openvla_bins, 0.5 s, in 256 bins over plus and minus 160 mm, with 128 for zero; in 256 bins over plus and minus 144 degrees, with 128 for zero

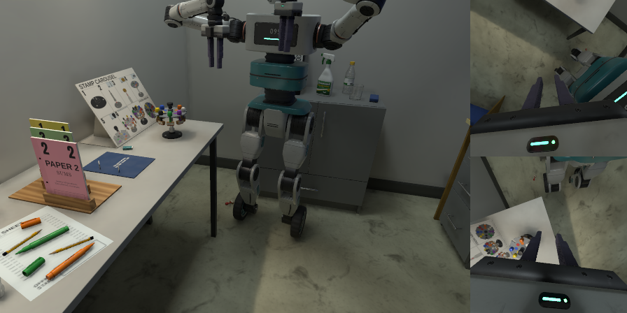R -89 -413 1344, -2 90 44, 76 30 -58, 38. L 196 -434 1195, -3 89 45, -39 -42 82, 32. Base. Camera 1313, 2 -90 -44

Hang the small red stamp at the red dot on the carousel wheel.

128 128 128 128 128 128 77 127 128 128 128 128 128 63 132 128 113
